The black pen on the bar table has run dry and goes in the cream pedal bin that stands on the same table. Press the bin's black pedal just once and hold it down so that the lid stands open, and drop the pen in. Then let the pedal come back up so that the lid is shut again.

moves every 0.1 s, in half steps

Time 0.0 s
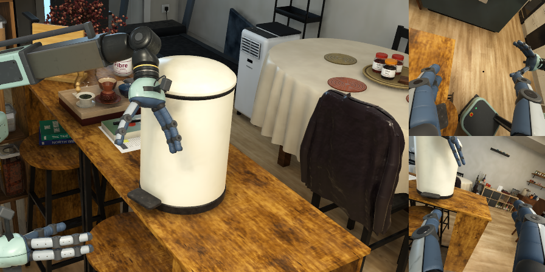C527 R447666467584507554552464423126t500425646i512574647m488574647e378657452 L479641522511573433420466451126t500575645i512426647m488426647e449604569

R500498500 L500498500
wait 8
R501498503t500501500i500499500m500499500 L497498503t500499500i500501500m500501500
R503500509499500504500t500512500i500488500m500488500 L479498514501494496500t500488500i500512500m500512500
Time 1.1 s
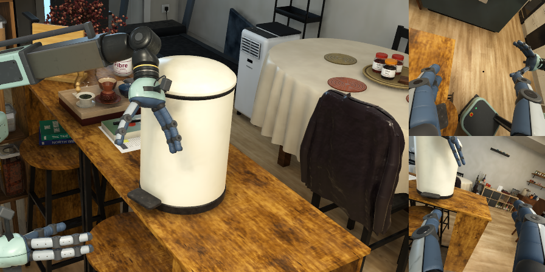C527 R447666467584507554552464423126t500425646i512573647m488573647e378657452 L479641522511573433420466451126t500575645i512426647m488426647e449604569

R506500519497500510500 L453498527502488492500i500512500m500512500
R510500533494500517500t500510499i500490499m500490499 L422496550505480491500t500489500i500511500m500511500
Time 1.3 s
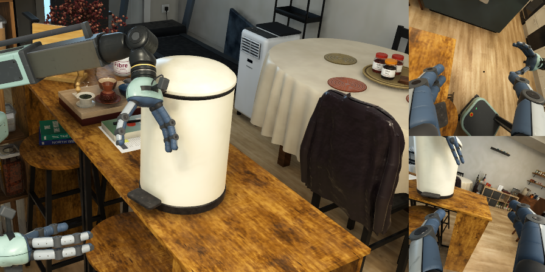C527 R447666468584508554553464423112t500435646i512564647m488564647e379657453 L477641523513573433420468449113t500566646i512436647m488436647e446604570

R513500544493498523500t500507499i500490499m500490499 L400494568508476494500t500493500i500511500m500511500
R517500552491498527500t500506500i500489500m500489500 L389496588508472502500t500494500i500511500m500511500
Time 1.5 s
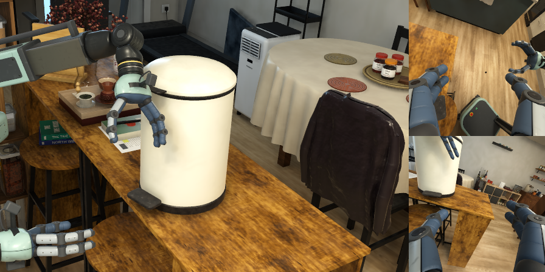C527 R448666470583512554554465424106t500438646i512560647m488560647e379654455 L472641526517574435422470445106t500562646i512439647m488439647e436604573

R518502554491498529500t500506500i500488500m500488500 L390498599506472513500t500495500i500511500m500511500
R521504557491498529500t500506500i500495500m500495500 L397500609505472523500t500494499i500511499m500511499
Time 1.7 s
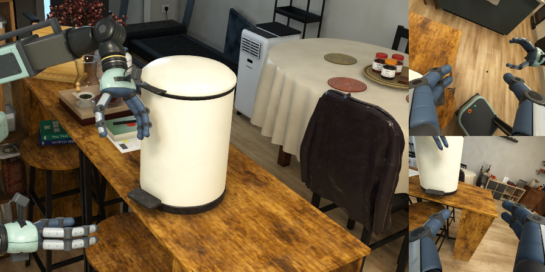C527 R449667475581521554558468425092t500443646i512551647m488551647e381651459 L462641535523575438428470437092t500557646i512448647m488448647e426604578

R521504559491498529500t500507500i500495500m500495500 L405502616505474529500t500493499i500511495m500511495
R520504561491500529500t500508500i500497500m500497500 L415506624508476534500t500492499i500512490m500512490
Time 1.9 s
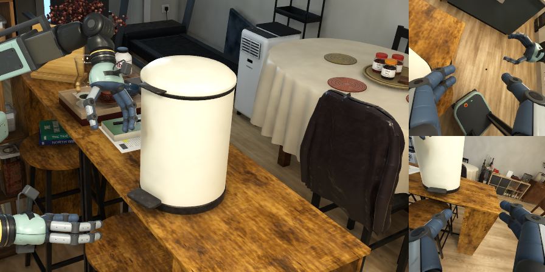C527 R451667479579528554561471426086t500447646i512549647m488549647e383648462 L454641544522578441435467432080t500553645i512456645m488456645e419604584

R520504561491500529500t500500501i500496500m500496500 L426510629510480533500t500491499i500513485m500513485
R519504563489500528500t500507501i500489500m500489500 L437516635513482530500t500491496i500511489m500511489
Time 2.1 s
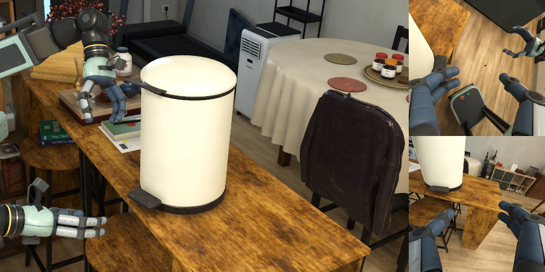C527 R452668484577535553563474427080t500450646i512547647m488547647e385645466 L448642553519580444442463428067t500548645i512465637m488465637e415604590

R519504565489500528500t500503500i500499500m500499500 L448522639515486524500t500491493i500510494m500510494
R518504567489500528500t500506499i500497500m500497500 L462528643520490517500t500490489i500503498m500503498
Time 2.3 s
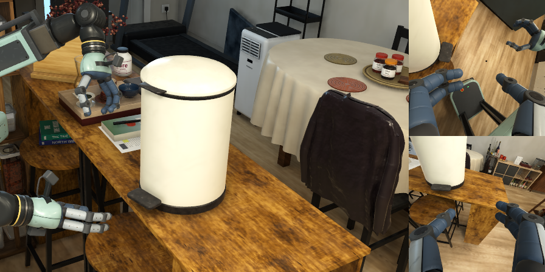C527 R453668487575541553564476427074t500452647i512542647m488542647e388643470 L445643561516583446446462425057t500543643i512470632m488470632e412604596

R518504567491500529500t500500499i500504500m500504500 L474534643523494507500t500488488i500505499m500505499
R517506569491502529500 L484540644525498500500t500490491
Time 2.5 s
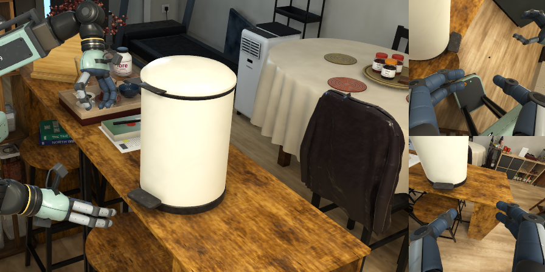C527 R455669494571549551566480428071t500454646i512543647m488543647e390640475 L442646574514587452450464421044t500534634i512473631m488473631e411604603

R517506571489502528500i500503500m500503500 L493546643527502496500t500492496
R516508573489504528500 L501548644528502492500t500494499
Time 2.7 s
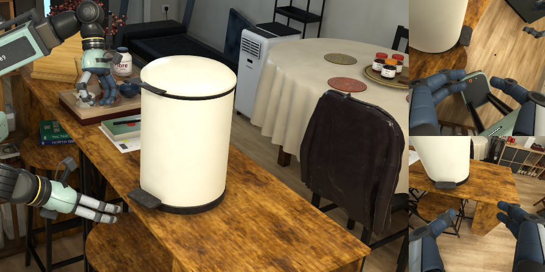C527 R456670497568554550567482428074t500453646i512545647m488545647e393638479 L441648583515589456451468419038t500530630i512475631m488475631e409606608

R516508575487506525500 L508550642527504490500t500503503i500503499m500503499
R514508578487506525500 L513550641525502489500t500498500i500501500m500501500
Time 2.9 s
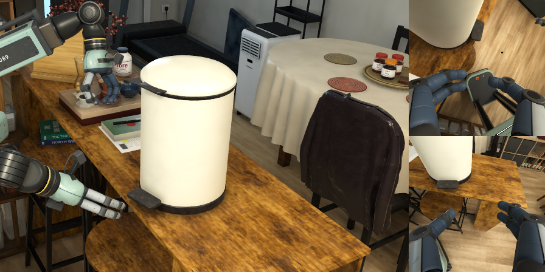C527 R458671504563562547568486428076t500453645i512545647m488545647e396635485 L441653596517592463449476417034t500527630i512476630m488476630e409608614

R513510582487508525500 L515550640523500488500
R514510585489508526500 L517548642519496487500
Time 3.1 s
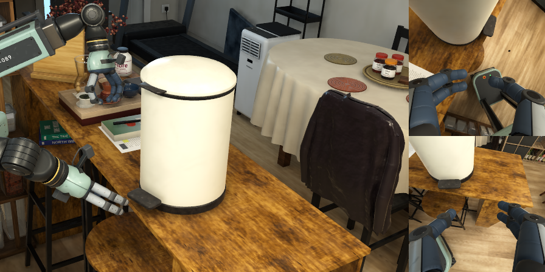C527 R459672510560567544567488427076t500453645i512545647m488545647e398633491 L443657607520593469448483416033t500527630i512477630m488477630e409610620

R514512587490508524500 L517548642516492489500
R514514587491510522500 L516546644513486487500
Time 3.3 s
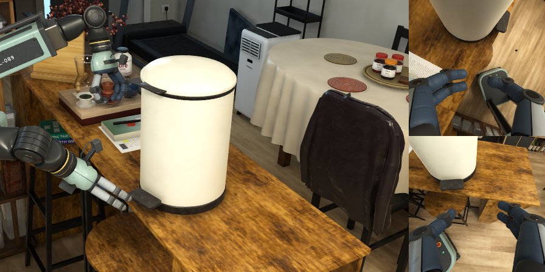C527 R459673515557571541567490426076t500453645i512545647m488545647e401632497 L444660615522593472448487416032t500525630i512477631m488477631e408613626

R514516587492510518500 L515546642509480486500
R516518587493510516500 L515544642507474484500
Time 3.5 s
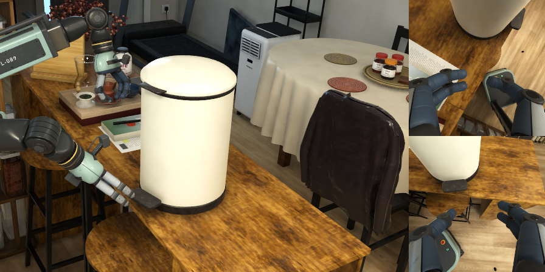C527 R460674521553575538565492425076t500453645i512545647m488545647e404631504 L445664626526593475451491414032t500525630i512477631m488477631e408616633

R516520585496510513500 L515546642507470484500
R516522585496510511500 L515552640509466484500
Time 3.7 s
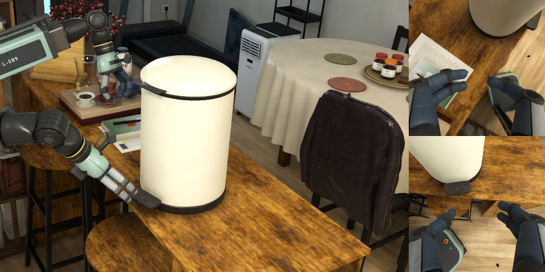C527 R462676530551579535563493423076t500453645i512545647m488545647e406631510 L447668639533592479458495409032t500525630i512476631m488476631e406619640

R517524583498510508500 L516558638512466483500
R519526582500512506500 L516566631516466484500
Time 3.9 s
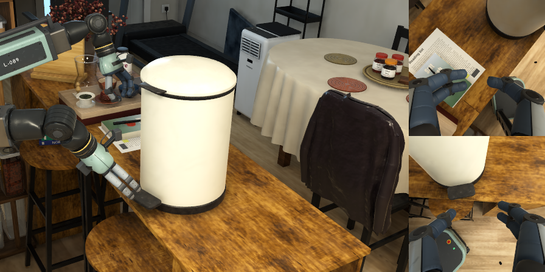C527 R463678536550580533561494421076t500453645i512545647m488545647e408632516 L449672650538591485466498406032t500525630i512476631m488476631e405622646

R522530581501512504500 L518574626521466488500
R525536578503512505500 L518584618525470494500
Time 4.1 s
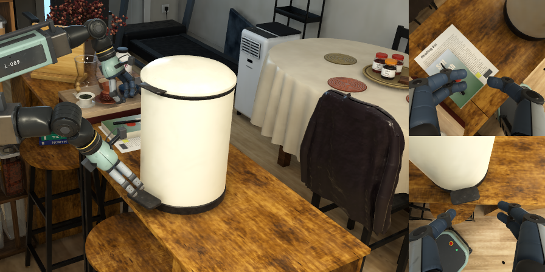C527 R464679541550581531559495420076t500453645i512545647m488545647e410633521 L450676658542590490472502404032t500525630i512476631m488476631e404627650

R527540572505512504500 L521594608530474499500
R526542561505512504500 L520594593530480506500
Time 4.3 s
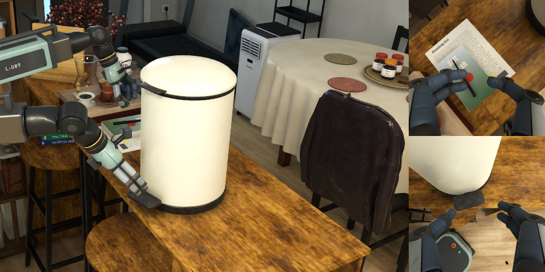C527 R467683548549582530556496417076t500453645i512545647m488545647e412635526 L452684669544590501482510402032t500525630i512476631m488476631e405632653

R526542550505512504500 L520590574529484509500
R522534537503510503500 L518572554522490509500
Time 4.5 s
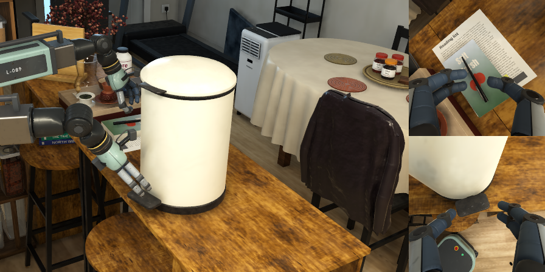C527 R468685551550582530554498416076t500453645i512545647m488545647e414638530 L453690675543590508485515402032t500525630i512476631m488476631e408638655

R517528525503508503500 L513554536516492507500
R511516512 L510532522511496506500
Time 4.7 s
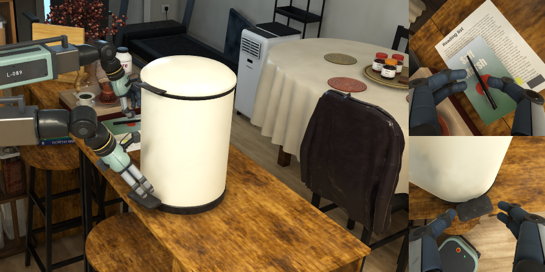C527 R470689555550582529551499414076t500453645i512545647m488545647e416640532 L455697680540591515488522403032t500525630i512476631m488476631e410642655

hold
L501506503
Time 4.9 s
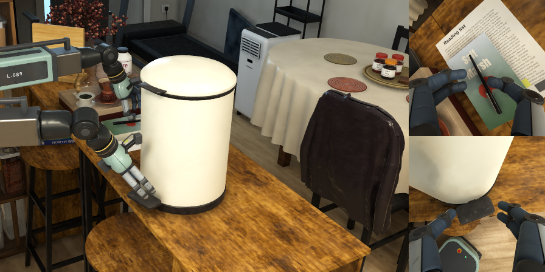C527 R471690555550582529550500414076t500453645i512545647m488545647e416640533 L455699681538591518488524404032t500525630i512476631m488476631e412643655

hold
hold
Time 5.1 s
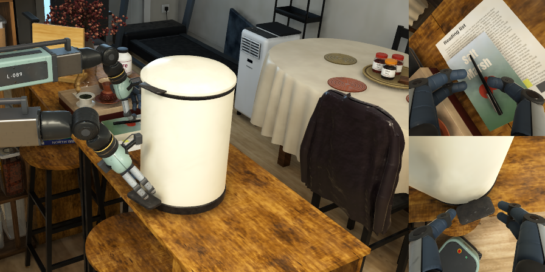C527 R471690555550582529550500414076t500453645i512545647m488545647e416640533 L455699681538591518488524404032t500525630i512476631m488476631e412643655

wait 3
R501498498
L501496498
hold
hold
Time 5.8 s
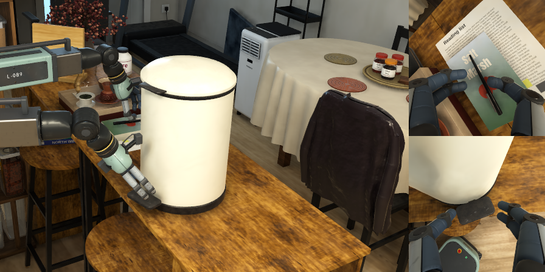C527 R471690555550582529550500414076t500453645i512545647m488545647e416640533 L455699681538591518488524404032t500525630i512476631m488476631e412643655

Rt500512500i500488500m500488500 L499498497t500496500i500505500m500505500
L497504497
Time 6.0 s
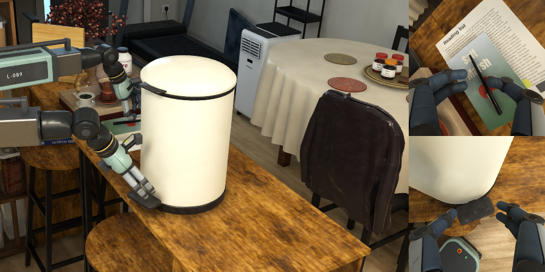C527 R471690555550582529550500414065t500459646i512540647m488540647e416640533 L455699681538591518488524404028t500523630i512479631m488479631e412643655

Rt500512500i500488500m500488500 L496508494t500496500i500505500m500505500
Rt500512500i500488500m500488500 L494510494500502500500t500497500i500503500m500503500
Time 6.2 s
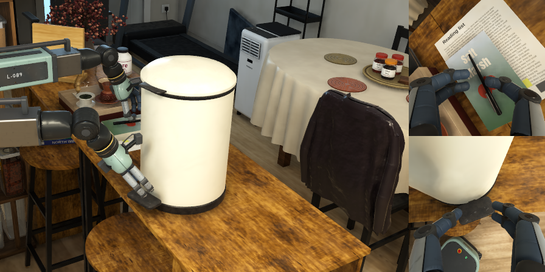C527 R471690555550582529550500414051t500465646i512533647m488533647e416640533 L455700681538591518488524404023t500521630i512481631m488481631e412644655

Rt500512500i500488500m500488500 L494510492t500497500i500502500m500502500
Rt500506499i500495499m500495499 L494510492t500501500i500501500m500501500
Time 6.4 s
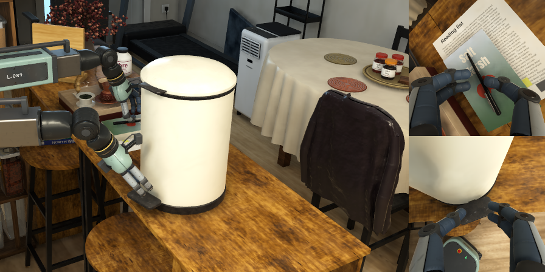C527 R471690555550582529550500414036t500473646i512526647m488526647e416640533 L454701680538591518487524404020t500520630i512482631m488482631e411645654

Rt500504500i500496500m500496500 L496512492t500499498i500503499m500503499
Rt500507498i500495499m500495499 L496512492501502498500t500501500i500501500m500501500
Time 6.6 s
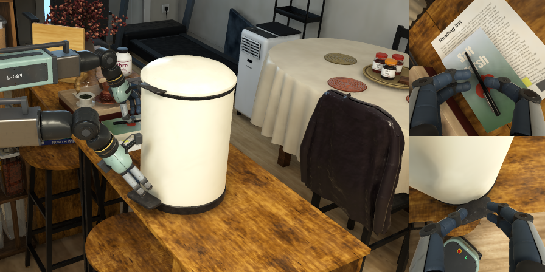C527 R471690555550582529550500414033t500475645i512525646m488525646e416640533 L454702680538591518487524404019t500520629i512484630m488484630e411645654

Rt500514496i500489497m500489497 L497512495t500498499i500501499m500501499
Rt500502500i500498500m500498500 L497514495t500498501i500499501m500499501
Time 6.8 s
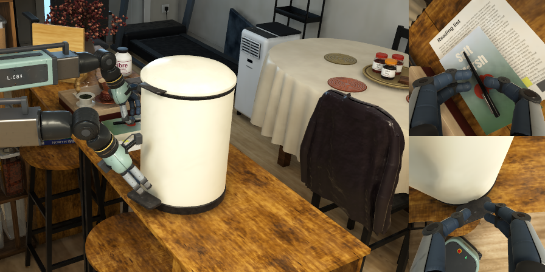C527 R471690555550582529550500414019t500483643i512519645m488519645e416640533 L454703679539590518487524404018t500519629i512484630m488484630e410646654

Rt500496502i500502501m500502501 L497514497
L499514497
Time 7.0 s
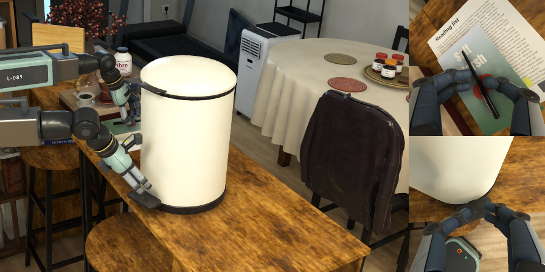C527 R471690555550582529550500414024t500480644i512520646m488520646e416640533 L454704679539590517487524404018t500518629i512483631m488483631e410647653

Rt500496501 L499514497
L499514497
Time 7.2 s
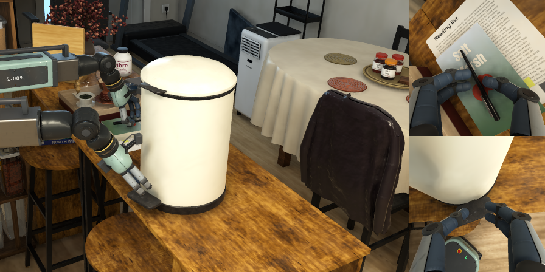C527 R471690555550582529550500414029t500476646i512522646m488522646e416640533 L454705679539590518487524404018t500518630i512483631m488483631e410648653

L499514497
L501514498
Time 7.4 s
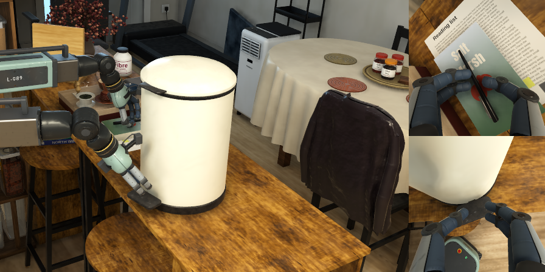C527 R471690555550582529550500414029t500476645i512522646m488522646e416640533 L454706679539590517487524404017t500517629i512483631m488483631e410649653

L500498500t500501501
Lt500502501
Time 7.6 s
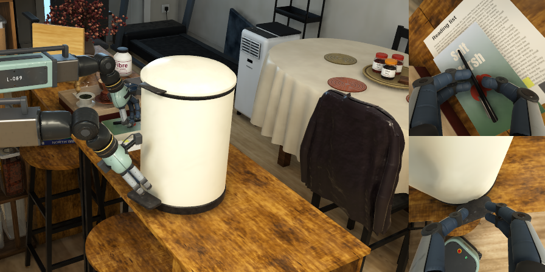C527 R471690555550582529550500414030t500476645i512522646m488522646e416640533 L454706679539590517487524404016t500516628i512483631m488483631e410649654

hold
hold
hold
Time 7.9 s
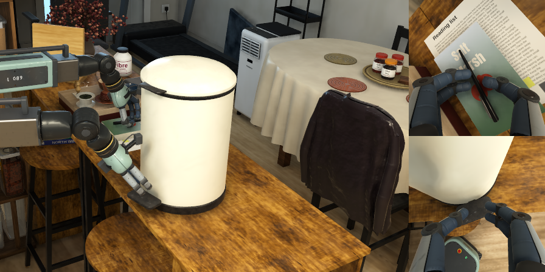C527 R471690555550582529550500414030t500476645i512522646m488522646e416640533 L453706679539590517487524404018t500518629i512483631m488483631e410649654

Lt500501501
R502504501t500505500i500495500m500495500 Lt500495501i500506500m500506500
R503516505
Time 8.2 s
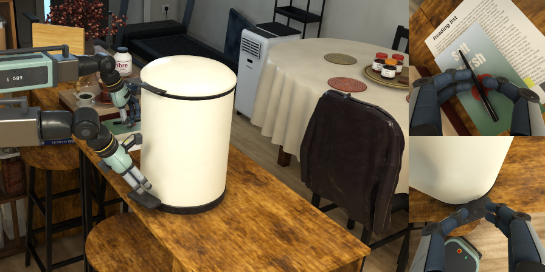C527 R471690555550582529550500414028t500477645i512522646m488522646e416640533 L453705679539590517487524404016t500517629i512484631m488484631e410649653

R505526510t500505500
R506534513t500505500i500495500m500495500 L500500500t500496500i500506500m500506500
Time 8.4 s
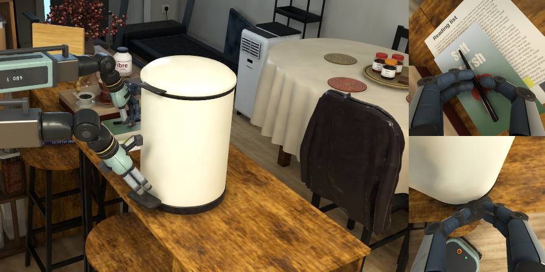C527 R471691556550582529550500414022t500480645i512519646m488519646e417642533 L453706679539590517487524404009t500514630i512488631m488488631e410649653

R506532513t500505500i500495500m500495500 L500502500i500506500m500506500
R507532511t500505500i500495500m500495500 Lt500496499i500506499m500506499
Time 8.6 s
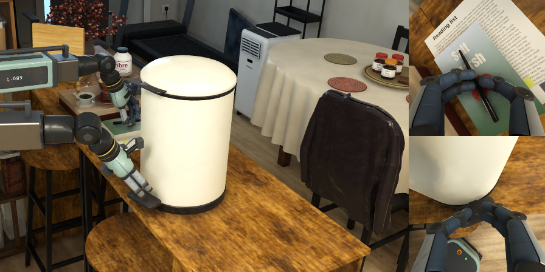C527 R472694557550582529550500414015t500484645i512515647m488515647e417644534 L453706679539590517487524404003t500511630i512491631m488491631e410649653

R504528506t500505500i500495500m500495500 Lt500496499
R503524503t500505500i500495500m500495500 Lt500498500i500503500m500501500
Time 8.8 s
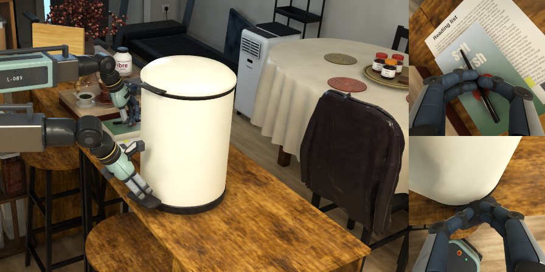C527 R473697558550582529550500414009t500486645i512513647m488513646e418646535 L453706679539590518487524404000t500510630i512494631m488493631e410649653

R502522501t500505500i500495500m500495500 Lt500500499i500501499m500501499
R499530502t500505500i500495500 Lt500498498i500502499m500503498
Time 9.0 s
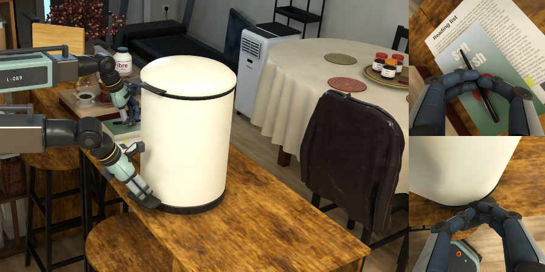C527 R473697557550582529550499414004t500490645i512510647m488510646e418646535 L453706679539590518487524404000t500509630i512496630m488493631e410649653

R499536502t500505500i500495500m500496501 L503498499t500497497i500502498m500505497
R499540504t500504500i500496500 L503490499
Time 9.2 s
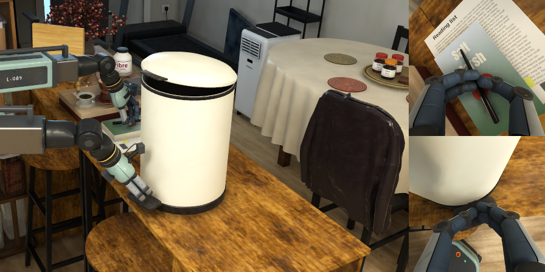C527 R473698557551581528550499414000t500493646i512507647m488510646e418647535 L453706679539590518487524404000t500509629i512497630m488493630e410649653

R499542504i500497500 L503478497t500496498i500502499m500505498
R499542504m500497501 L504462495t500498500i500501500m500504499
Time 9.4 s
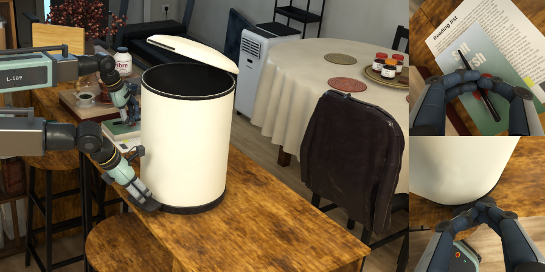C527 R473699557551581528550499414000t500494646i512506647m488509646e418649535 L453705679539590518487524404000t500509628i512497629m488494630e410648653

R498540506t500502499i500498499m500500501 L505450491t500499500i500499500m500502499
R498538506t500505497i500496498m500497499 L508440488i500499501
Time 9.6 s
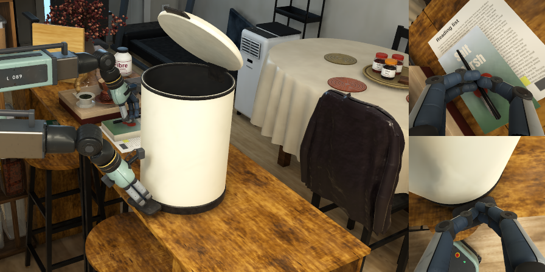C527 R473702557551582528550499414000t500494646i512505647m488509646e418650535 L454702678539590518487524404000t500509629i512497629m488494631e410646653

R499534504t500508496i500493497m500495498 L509440484
R499528504t500508496m500494498 L509442484m500503499
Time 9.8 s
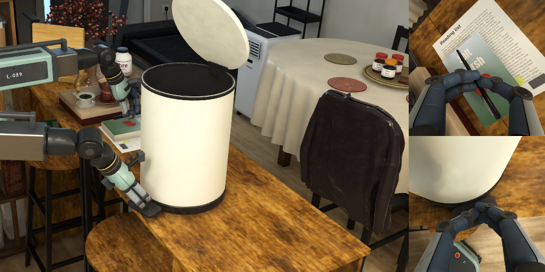C527 R473704558550582528550499414000t500497644i512504646m488509645e418652535 L454697677539590518487524404000t500509629i512497630m488494631e410642652

R499522502t500502500i500498499m500499501 L506456487
Rt500501500 L505472491m500503498
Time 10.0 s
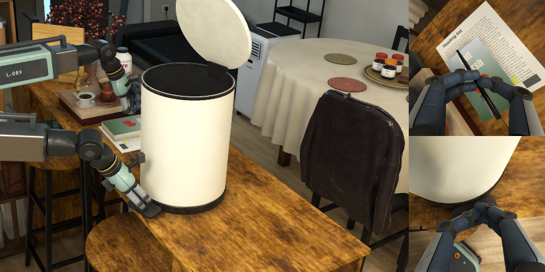C527 R473704557551581528550499414000t500497644i512504646m488507644e418652535 L455693676539590518487524404000t500509629i512497630m488494631e410639651

hold
hold
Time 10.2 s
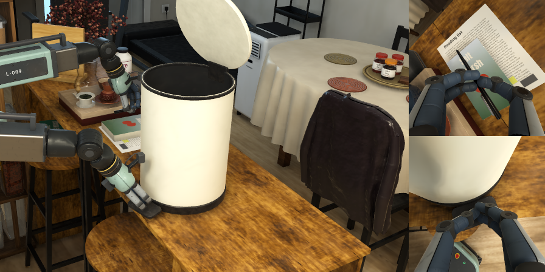C527 R473704557551581528550499414000t500497645i512505647m488507644e418653535 L455692676539590518487524404000t500509629i512497630m488494631e411638651

R497518503i500497499 Li500501499
Lm500504498
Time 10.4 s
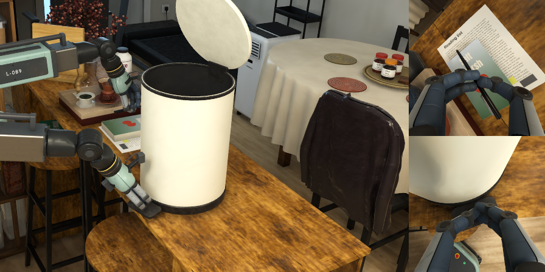C527 R473705557551581528550499414000t500497645i512505647m488507644e418653535 L455692676539590518487524404000t500509629i512497630m488494631e411638651

Lt500498499
Lt500499500i500500501m500503499
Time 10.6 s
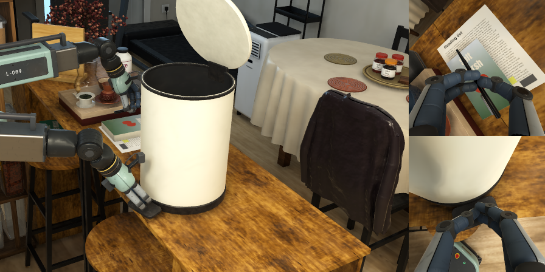C527 R473704557551581528550499414000t500497645i512505647m488507644e418653535 L455692676539590518487524404000t500509629i512497629m488494631e411638651

L502500501
L504500501m500503498
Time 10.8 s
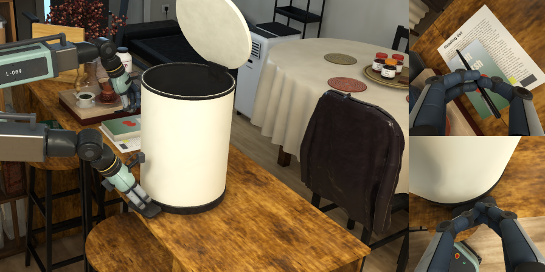C527 R473704557551581528550499414000t500497645i512505647m488507644e418653535 L455692676539590518487524404000t500509629i512497630m488494631e411638651

Lt500498499m500504498
hold
